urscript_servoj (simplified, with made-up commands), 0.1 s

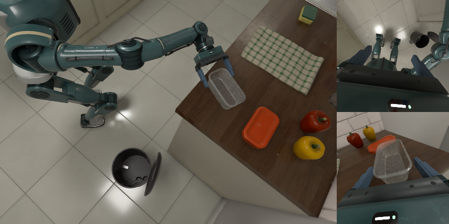R joints 97 15 -114 43 -141 97 103, 681 -381 954, 24 -93 -28, -97 -24 -1, 110. L joints 158 -3 -121 60 -17 105 -127, 351 -29 1201, 0 0 -100, 0 -100 0, 110. Torso joints 254. Camera 349 -708 1595, 15 33 -93, 97 -21 8
right: servoj([1.6886, 0.2646, -1.9860, 0.7434, -2.4652, 1.6871, 1.7943])
right: rq_move(1)
left: servoj([2.7624, -0.0563, -2.1130, 1.0429, -0.3033, 1.8351, -2.2195])
left: rq_move(0)
set_torso([0.254])

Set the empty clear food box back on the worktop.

right: servoj([1.7486, 0.2479, -1.9716, 0.7751, -2.4510, 1.7463, 1.7601])
left: servoj([2.7624, -0.0559, -2.1131, 1.0438, -0.3035, 1.8345, -2.2195])
